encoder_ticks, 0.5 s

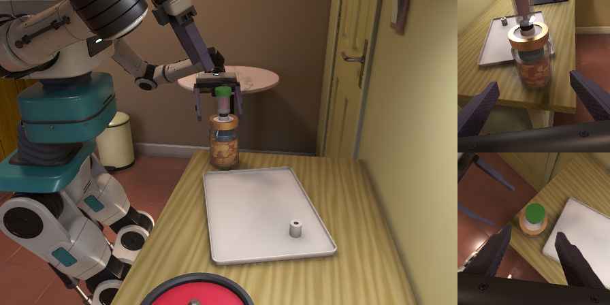R joints 110 36 -75 123 -85 91 64, 402 -66 292, 39 20 -90, 44 -90 -1, 70. L joints 23 37 -23 106 96 -72 125, 444 69 104, 8 -88 -47, -100 -9 0, 112. Torso joints 313. Camera 451 -967 481, 2 90 -44, 100 -2 -1
3296,2459,1195,3448,1079,3084,2773,70,2314,2475,1792,3251,3135,1228,3476,112,313

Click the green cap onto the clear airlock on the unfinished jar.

done
